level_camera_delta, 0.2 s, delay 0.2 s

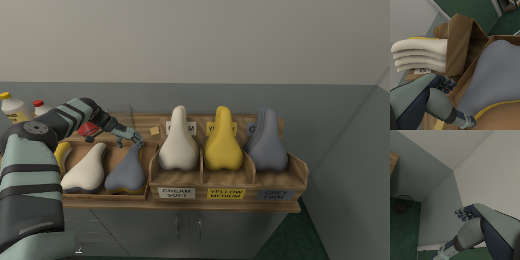R 532 207 116, 1 100 0, 74 -1 67, 81, tips 13 -10 103, 18 89 104, 3 90 105, -11 90 102. L -277 553 525, 0 100 8, -100 0 1, 71, tips 12 3 105, 18 -81 106, 3 -81 105, -11 -82 102. Base. Head 23 41. Camera 1548, 0 66 75, 100 0 0

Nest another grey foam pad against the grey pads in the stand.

R500500500500500500500 L501505499500500500499t500500500i500500500m500500500r500500500 B500500500
